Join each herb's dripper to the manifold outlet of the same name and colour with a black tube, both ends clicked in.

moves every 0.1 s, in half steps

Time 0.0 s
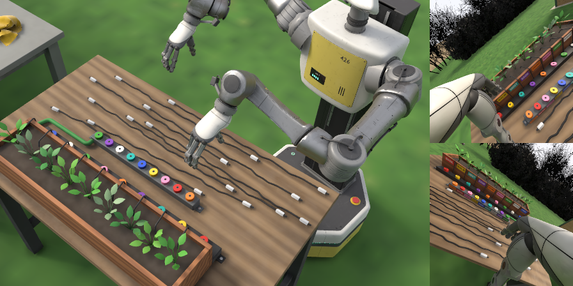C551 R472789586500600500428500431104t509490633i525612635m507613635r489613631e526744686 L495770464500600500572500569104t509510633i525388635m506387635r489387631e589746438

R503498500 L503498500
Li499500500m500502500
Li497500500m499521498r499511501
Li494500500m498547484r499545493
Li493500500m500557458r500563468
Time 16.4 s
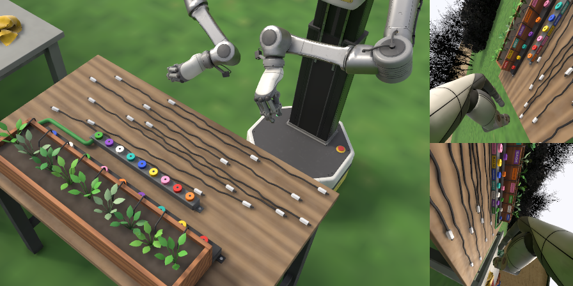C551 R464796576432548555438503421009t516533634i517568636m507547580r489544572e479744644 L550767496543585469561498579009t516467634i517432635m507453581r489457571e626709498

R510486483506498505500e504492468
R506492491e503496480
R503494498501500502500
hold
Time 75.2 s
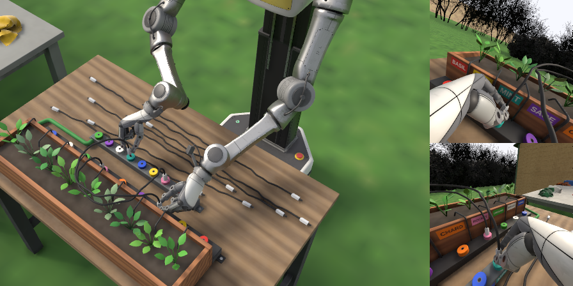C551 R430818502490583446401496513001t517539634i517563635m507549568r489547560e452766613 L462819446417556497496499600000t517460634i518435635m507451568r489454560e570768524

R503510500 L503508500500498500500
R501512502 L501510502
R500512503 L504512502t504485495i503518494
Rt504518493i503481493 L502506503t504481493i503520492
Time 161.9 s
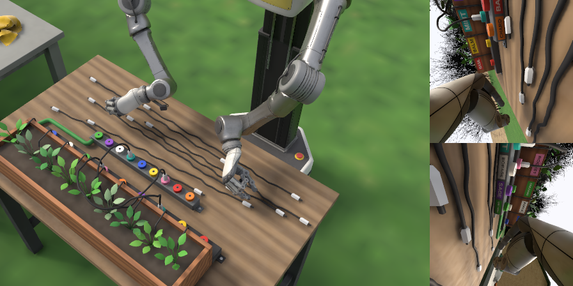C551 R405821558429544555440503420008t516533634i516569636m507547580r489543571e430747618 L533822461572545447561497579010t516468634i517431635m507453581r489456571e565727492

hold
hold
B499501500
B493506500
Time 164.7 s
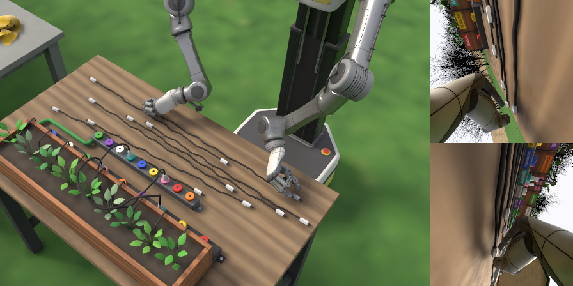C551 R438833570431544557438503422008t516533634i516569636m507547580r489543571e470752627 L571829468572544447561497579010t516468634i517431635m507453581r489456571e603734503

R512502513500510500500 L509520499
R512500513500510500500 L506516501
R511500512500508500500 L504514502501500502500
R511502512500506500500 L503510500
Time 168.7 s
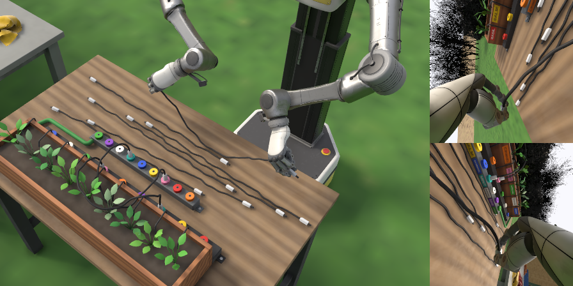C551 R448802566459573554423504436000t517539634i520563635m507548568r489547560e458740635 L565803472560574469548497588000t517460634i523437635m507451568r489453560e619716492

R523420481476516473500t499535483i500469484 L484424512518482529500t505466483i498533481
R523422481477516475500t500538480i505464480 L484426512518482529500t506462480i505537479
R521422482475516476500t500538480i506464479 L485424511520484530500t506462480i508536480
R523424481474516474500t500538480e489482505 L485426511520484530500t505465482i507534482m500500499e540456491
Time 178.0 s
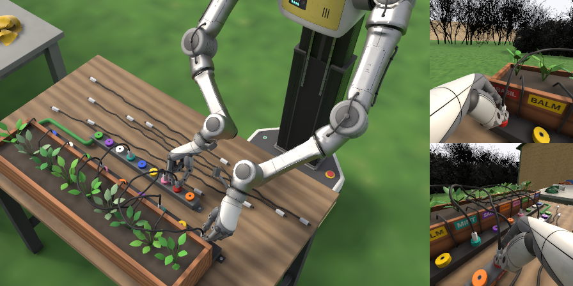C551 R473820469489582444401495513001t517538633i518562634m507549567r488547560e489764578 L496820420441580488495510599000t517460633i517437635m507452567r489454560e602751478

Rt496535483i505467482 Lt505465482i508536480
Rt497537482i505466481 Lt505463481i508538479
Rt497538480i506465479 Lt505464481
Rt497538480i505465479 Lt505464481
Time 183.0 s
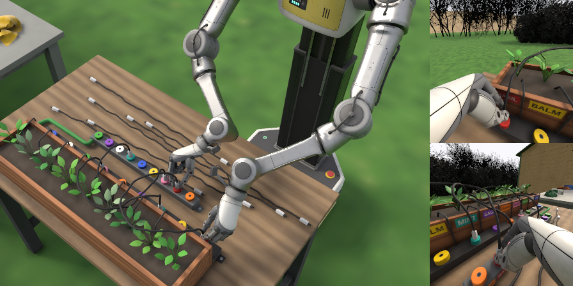C551 R473822469485582445401490512000t517539633i517563635m507549567r488547560e491764577 L497815419447585497495500600000t517460634i518439636m507453580r489457571e602745474

Rt504532485 Lt501496500i501505500
Rt504532485 Lt501495500i501506500
Rt504532485 L500506503t501494500i500507499
Rt504532485 L500516503t502492499i500503499
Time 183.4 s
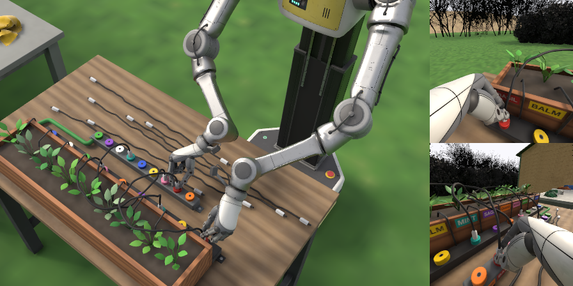C551 R473822469485582445401490512000t517539633i517563635m507549567r488547560e491764577 L497815419447584497495500600000t517460636i518441637m507453580r489457571e602745474

Rt504532485 L500524503t501489497i501510497
Rt504532485 L501530502t501489496i502513496m500500498r500499498
Rt504532485 L501536502m500500497
Rt504532485 L502542503t501488496r500500498
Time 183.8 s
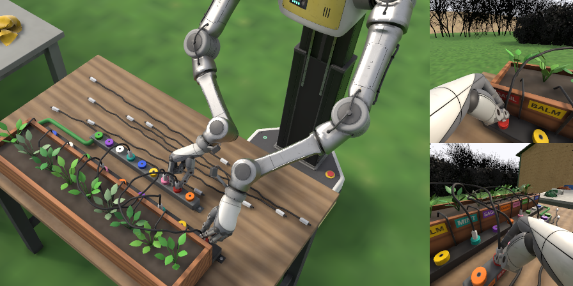C551 R473822469484582444401490513000t517540633i517563635m507549567r488547560e491764577 L496816419446584497496501600000t517460635i517441636m507453578r489456570e600746475

Rt503532485 L502546503t501488496
Rt503532485 Lt501488496m500500499r500500499
Rt503531485 Lt501488497
Rt503531485
Rt503531485
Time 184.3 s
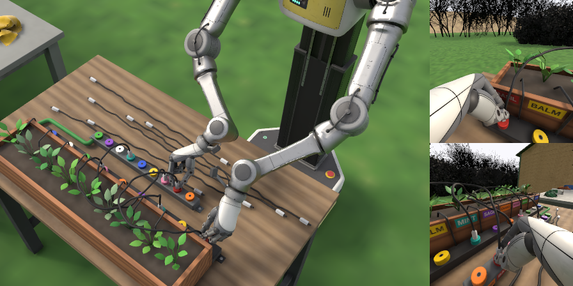C551 R473822469484582444401490513000t517540633i517563635m507549567r488547560e491764576 L496816419445584497496501600000t517460635i517441637m507453577r489456568e599746476

Rt503531485 L505538504
Rt503531485 L504534505
Rt503531485
Rt503531485
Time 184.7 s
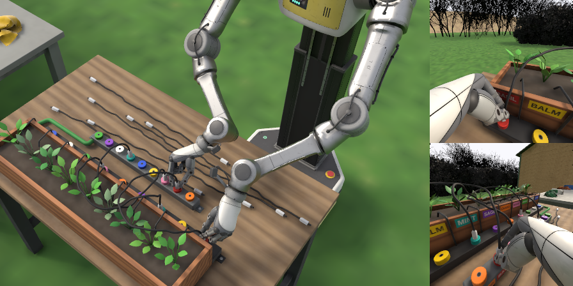C551 R473822469484582444401490513000t517540633i517563635m507549567r488547560e491764577 L496816419446584497496501600000t517459635i517441637m507453577r489456568e600746475

Rt503531485 L504534505
Rt503531485
Rt503531485 L504530505
Rt503531485 L505520504
Rt503531485 L505518504
Rt503531485 L504528502
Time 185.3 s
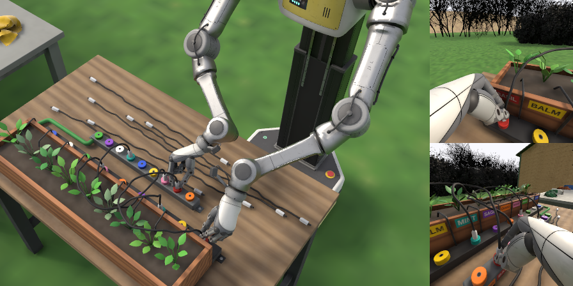C551 R473822469484582444401490513000t517540633i517563635m507549567r488547560e491764577 L496816419446584497496501600000t517460636i517441637m507453577r489456568e601746475

Rt503531485 L502538503
Rt502531485 L504546505
Rt502531485 L504552502
Rt502531485 L503552500
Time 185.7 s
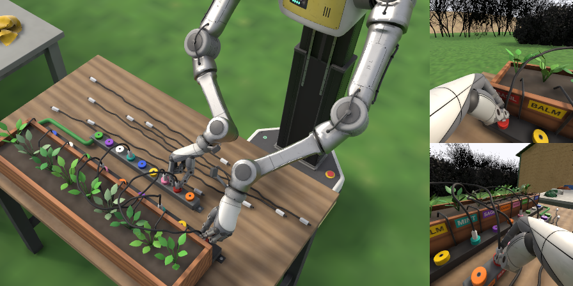C551 R473822469484582444401490513000t517540633i517563635m507549567r488547560e491764576 L496816419445584497496501600000t517459635i517441637m507453577r489456568e599747476

Rt502531485
Rt502531485 L504552502
Rt502531485 L504552505
Rt502531485 L503552508e485512516
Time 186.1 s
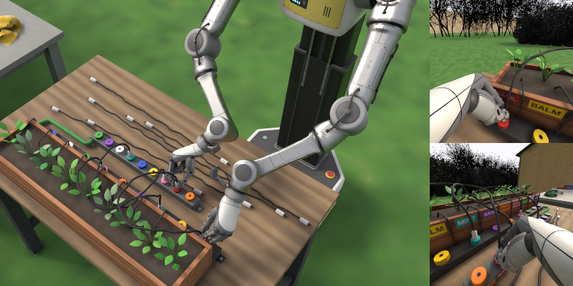C551 R473822469484582444401490513000t517540633i517563635m507549567r488547560e492764576 L496817419445584497496501600000t517459635i518441637m507453577r489456568e599747476

Rt502531485 Le483512517
Rt502531485 L502550503
Rt502531485 L502548503
Rt502531485 L502542503
Rt502531485 L504540502
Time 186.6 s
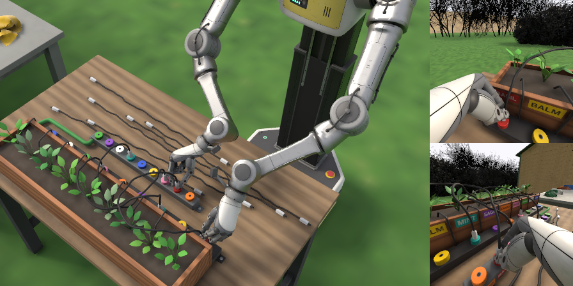C551 R473822469484582444401490513000t517540633i517563635m507549567r488547560e491764576 L496816419445584497496501600000t517459635i518440637m507453577r489456568e599746476

Rt502531485
Rt502531485
Rt502531485
Rt502531485 L502540503
Rt501531485 L504536505
Rt501531485 L505530504
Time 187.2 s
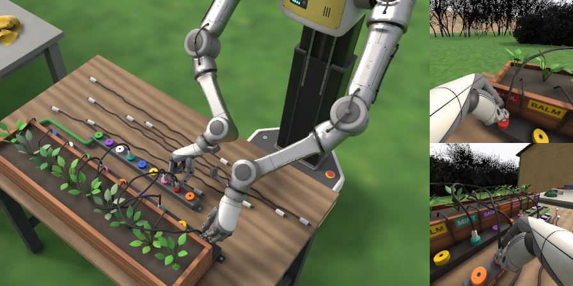C551 R473822469484582444401490513000t517540633i517563635m507549567r488547560e491764576 L496816419446584497496501600000t517459635i518440637m507453577r489456568e600746475

Rt501531485 L507526502
Rt501531485i506471485 L510524503
Rt501531485 L510526503
Rt501531485 L510530503
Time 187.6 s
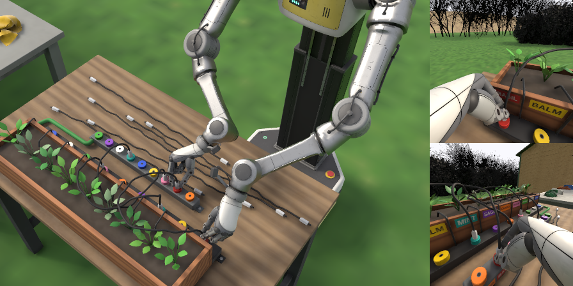C551 R473822469484582444401490513000t517540633i517563635m507549567r488547560e491764577 L497816419446584497496501600000t517459635i518440637m507453577r489456568e601746475

Rt501532485 L508534504
Rt501532485 L508538504
Rt501532485 L508538504
Rt501532485 L508538504
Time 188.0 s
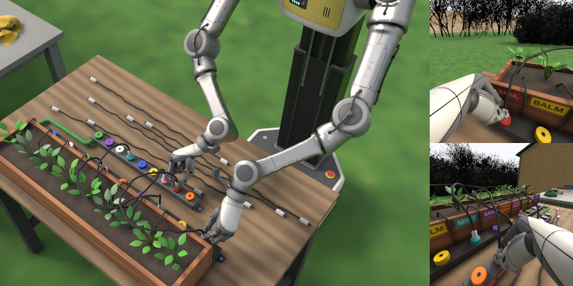C551 R473822469484582444401490513000t517540633i517563635m507549567r488547560e491764577 L497818419446584497496501600000t517459635i518440637m507453577r489456568e601747475

Rt501532485 L506530501
Rt501532485 L504526502
Rt501532485 L504522502
Rt501532485
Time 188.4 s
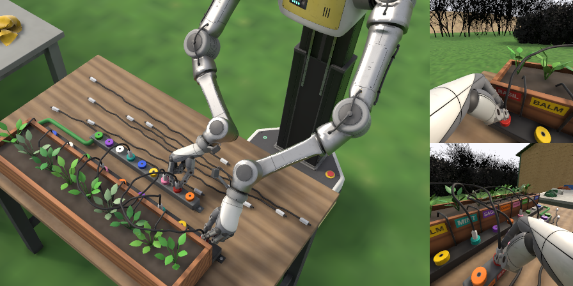C551 R473822469485582444401490513000t517540633i517563635m507549567r488547560e491764577 L497818419446584497496501600000t517459635i518440637m507453577r489456568e601747475

Rt501532485
Rt501532485
Rt501532485
R497508502500500497500t500532485 L503516500
R498502501500500493500t500532485 L500504500
R498498501500500490500t500532485 L498496501
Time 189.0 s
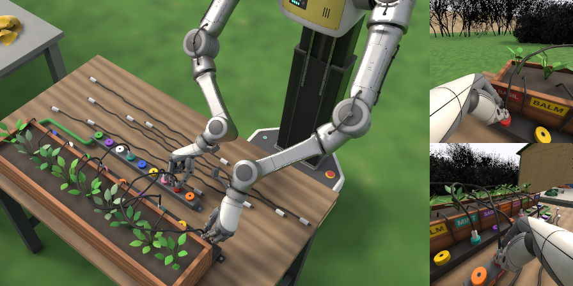C551 R473822469486582444401492512000t517540633i517563635m507549567r488547560e491764577 L497817419446584497496500600000t517460636i517441637m507453577r489456568e602746475

R500494503t500532485 L498492501
R500492503t500532485 L500490503
Rt500532485
Rt500533484i505472486
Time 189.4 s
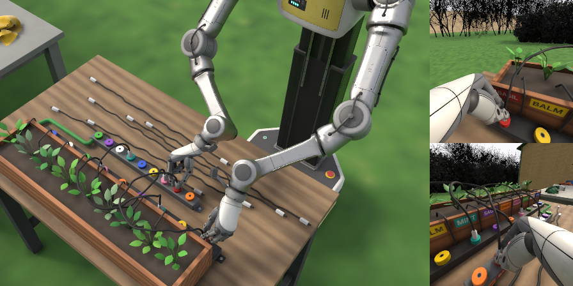C551 R473822469489583445401495512001t517539633i517563634m507549567r488547560e490764578 L497817419447585497495500600000t517460636i517441637m507453577r489456568e602746474

Rt500533484
Rt500533484
Rt500532484
R501494502t500519493i502484494 L501496502t501489497i502511497
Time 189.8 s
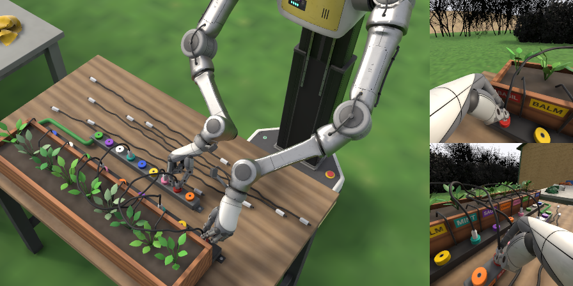C551 R473822469489583445401495512001t517539633i519563635m507549567r488547560e490764579 L497817419447585497495500600000t517459636i517441637m507453577r489456568e602746474

R501496502t500502500i500498500 L500498503t500497498i500503499m500500501r500500501
R500498503t500499500i500501500 L500498503t499505498i499493499m500500503r500500502
Lt499509499i499486500m500500503r500500503
R501498504t500500499i500500499 L501496502t499509499i499488498
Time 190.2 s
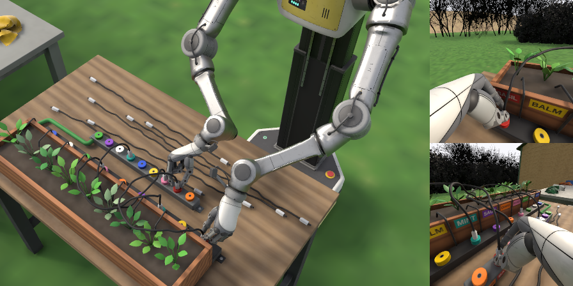C551 R473821469489582444401495512004t516537634i519565635m507549567r488547560e490764578 L496816419447585497495500600003t516464634i517436636m507453579r489456570e602746474

R503492508t500500499i500501499 L507494502t499506500i499493499
R503480515t500497500i500504500 L515480504t500501500i500499500
R506462528 L528460504e532480472
R511440542t499497500m500500501r500499501 L542438504e552466460
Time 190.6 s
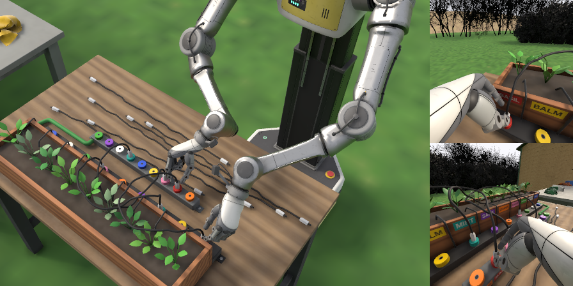C551 R473817471489582444401495513008t516535633i519568635m507549567r488547560e487764582 L499812419447585497495500600012t515469634i517429636m507453580r489456571e606744471

R512422553t500497500i499501500m500499506r500498505e461490541 L552420504e564458456
R512412561503500500500i498501500r501498508e459488542 L559408506e573452457
R511410563t499498501m499500506r501498508e462488540 L560404508500500497500e569448459
R504426559507496502500t500500501i499500501m499499508r500499507e465486533 L555412512499502491500t500499500i499502500e557446466
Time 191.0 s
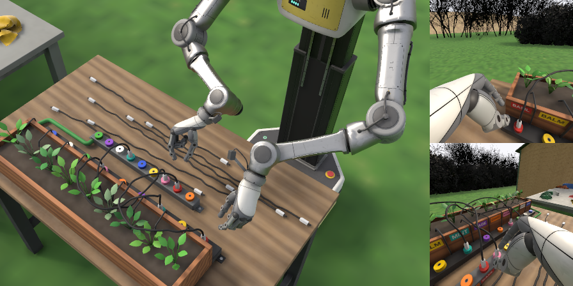C551 R476800483489583445401494512011t516532634i517570635m507548574r489544568e479762591 L511795420447585496495501600011t515469634i517430636m507453580r489456571e622734462

R488454551516492505500t500505499i500496499m499499506r500500503e466478525 L545426521495506484500e534444472
R473484544526490508500t500501500i499500500m500499504r500500502e467474516 L534444532494510475500
R462502540531488512500i499500500e467470509 L527456540492512469500i500501500
R457514536534484512500 L526464543492512466500
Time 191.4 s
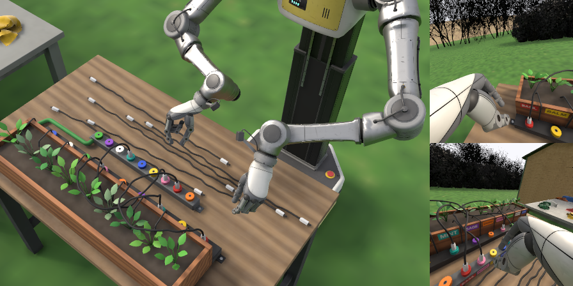C551 R471796493487590458401487504009t516533634i516569635m507547580r489543571e472757596 L519783425460592495501506600009t516468634i516431636m507453580r489456571e627723457

R456516535534484512500 L529470543491512464500
R459518535535484514500i500499500 L532476544490512463500
R460516534535484514500 L536482546490512463500
R459516535535484514500e473468500 L537486547491512464500e482468493
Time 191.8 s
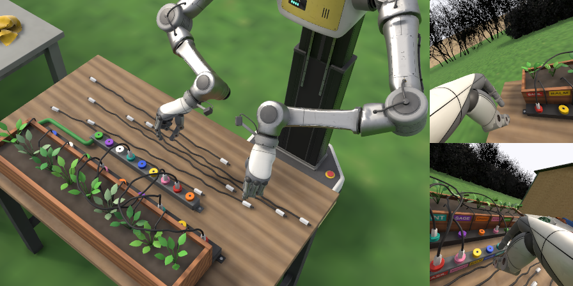C551 R462800501481596479403479488009t516533634i516569635m507547580r489543571e466752598 L526778434483598490511512599009t515468634i516432636m507453580r489456571e626716455

R459518535534486512500e476468500 L536488546491512464500e479470495
R459518535535486511500e479470498 L536492543490512463500e475476496
R460518537535486511500 L533500538490512463500e470484500
R459518535534484512500 L527514530491512464500e465496503
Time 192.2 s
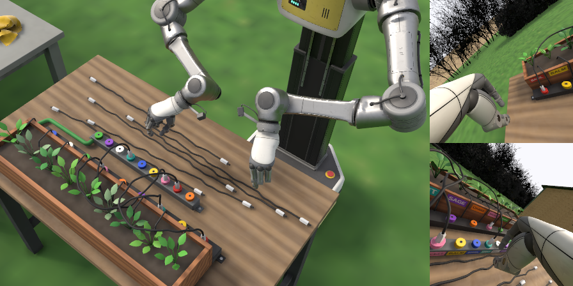C551 R453804509474597502407475472009t516533634i516569635m507547580r489543571e462746599 L535777442507598483523515596009t515468634i516432636m507453580r489456571e622711454

R460518534534484512500 L518530521491512464500e458502506
R460520534534484512500 L514544512491512464500
R460520534534484512500 L506552505490512465500
R460522537535484514500 L506558501490510465500
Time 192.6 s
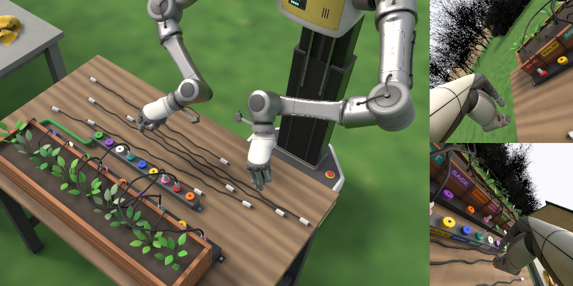C551 R444808517464591521414476455009t516533634i516569635m507547580r489543571e459742599 L538785444529592475535514593009t515468634i516432636m507453580r489456571e614713456

R460520537535484514500 L506560501490512465500
R461520535534486512500 L508560501490512465500e448524520
R463520534534486512500 L508560501491512467500e449524522
R463522537534484512500 L507560500491512467500e447530526
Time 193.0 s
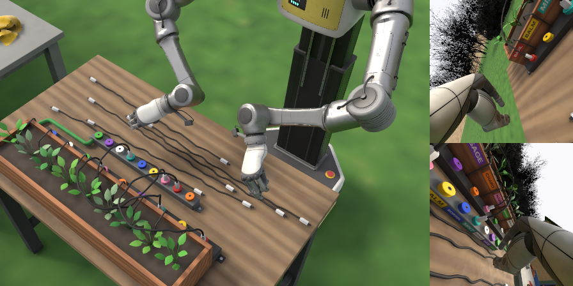C551 R435813525452579538422482441009t516533634i516569635m507547580r489543571e458739599 L540797444549580466545510589009t515468634i516432636m507453580r489456571e604718460

R461522538534484512500 L507562500489512468500e452536530
R461522538534484512500 L507562500488512467500e451540535
R461522535534484512500 L508562501490512465500e452544540
R463522537534484512500 L508562501491512467500e455544540
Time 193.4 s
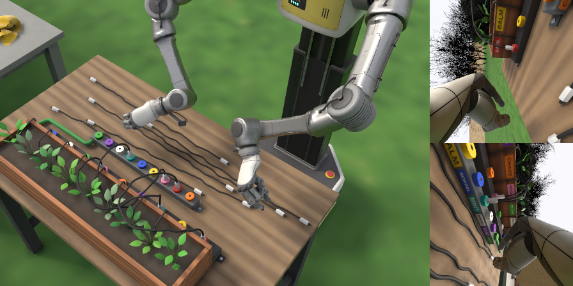C551 R425817533441563550430491429009t516533634i516569635m507547580r489543571e457738599 L542810443564563456554504584009t515468634i516432636m507453580r489456571e594726467

R463522537534486512500 L510562500490512470500e457548543
R468520534529488513500 L509554499492510471500
R476514525521490509500 L507540500495508479500
R487508517514492505500 L506524501496506488500
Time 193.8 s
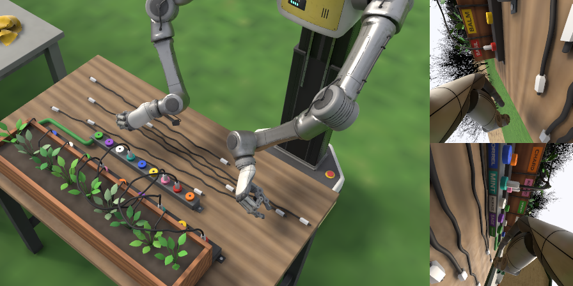C551 R418821540431547556438502422009t516533634i516569635m507547580r489543571e457739599 L543821442572546448560497580009t515468634i516432636m507453580r489456571e587735475

R496500508
hold
hold
hold
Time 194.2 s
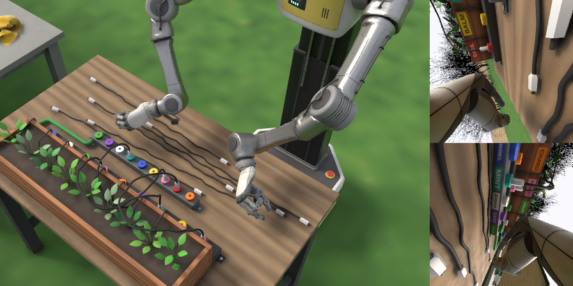C551 R417821541430544556439503421009t516533634i516569635m507547580r489543571e457739599 L544822442572544446561497579009t515468634i516432636m507453580r489456571e586736476

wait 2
R504498499 L504498499
hold
L504498499
hold
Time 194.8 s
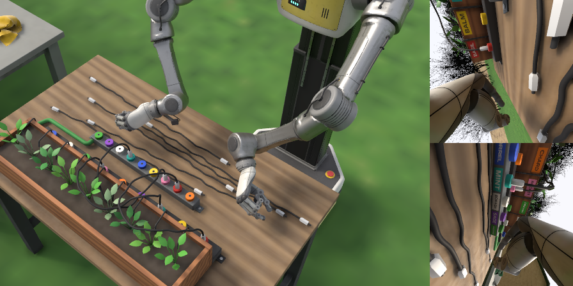C551 R417821540430545556439503421009t516533634i516569635m507547580r489543571e457739599 L544822442572545446561497579009t515468634i516432636m507453580r489456571e587736476

hold
hold
B498495500
B494486500
B489474500
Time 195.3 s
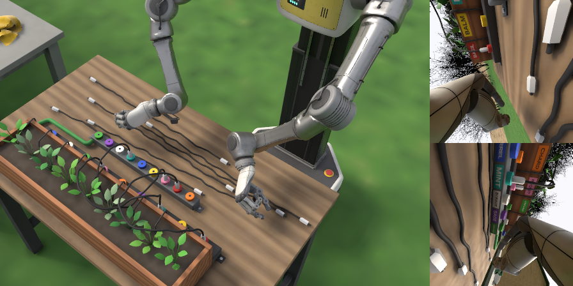C551 R416821543430544556439503421009t516533634i516569635m507547580r489543571e456739601 L543823444572545447561497579009t515468634i516432636m507453580r489456571e585736478

L499494508 B484463500
B480454500
B477447500
B475442500
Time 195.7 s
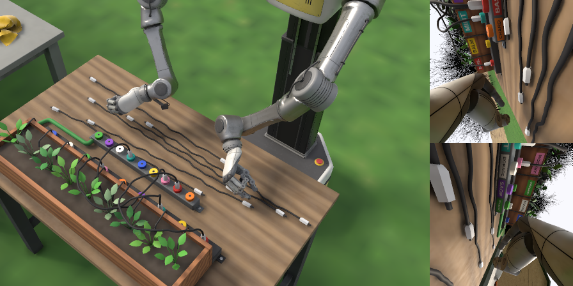C551 R405821563430545556439503421009t516533634i516569635m507547580r489543571e446739619 L531822464572545446561497579009t515468634i516432636m507453580r489456571e576736495

B473439500
B473438500
B474439500
B475443500
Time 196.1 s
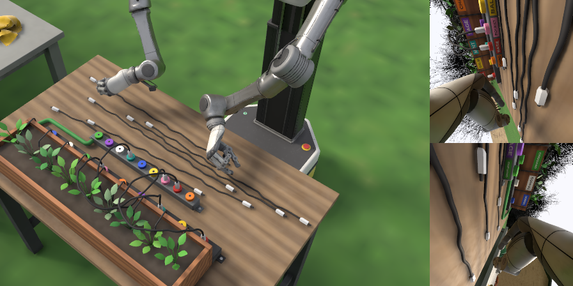C551 R391821587430545556439503421009t516533634i516569635m507547580r489543571e433739643 L518822489572544446561497579009t515468634i516432636m507453580r489456571e562736519

B477448500
B481456500
B485465500
B490476500
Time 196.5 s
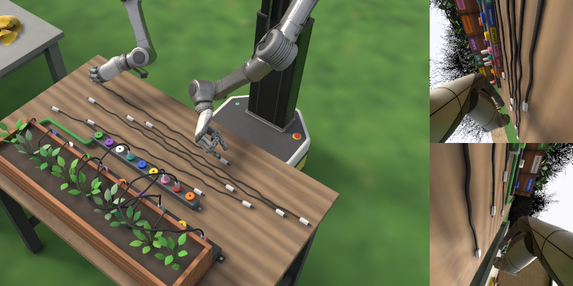C551 R382822604430545556439503421009t516533634i516569635m507547580r489543571e423739660 L509822505572544446561497579009t515468634i516432636m507453580r489456571e552736537

B495488500
hold
hold
hold
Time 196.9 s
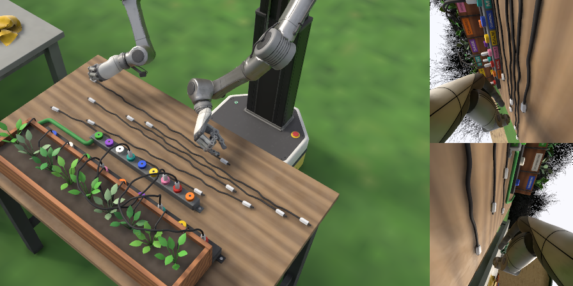C551 R381821604430544556439503421009t516533634i516569635m507547580r489543571e421739663 L508822506572545447561497579009t515468634i516432636m507453580r489456571e551736540

hold
hold
hold
hold
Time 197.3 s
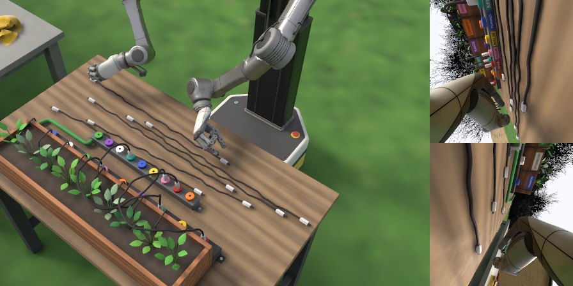C551 R381822605430545556439503421009t516533634i516569635m507547580r489543571e421739664 L508822507572544446561497579009t515468634i516432636m507453580r489456571e551736540

hold
hold
hold
R493530510 L515530494
